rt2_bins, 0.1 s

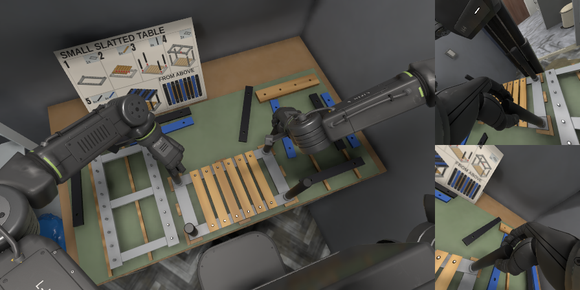R 444 -182 202, 0 0 -100, 95 -31 0, 23, tips 15 19 105, 21 54 106, 5 55 105, -9 35 47, -18 35 43. L 442 139 201, 0 0 -100, 83 55 0, 23, tips 13 -20 104, 20 -55 105, 5 -56 105, -9 -36 47, -19 -35 42. Base. Camera 211 103 847, 35 -15 -92, -35 -94 2

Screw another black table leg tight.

0 128 128 128 128 129 170 168 128 128 128 128 128 128 128 128 128 128 128 128 128 128 128 128 128 128 128 129 169 175 128 128 128 128 128 128 128 128 128 128 128 128 128 128 128 128 128 128
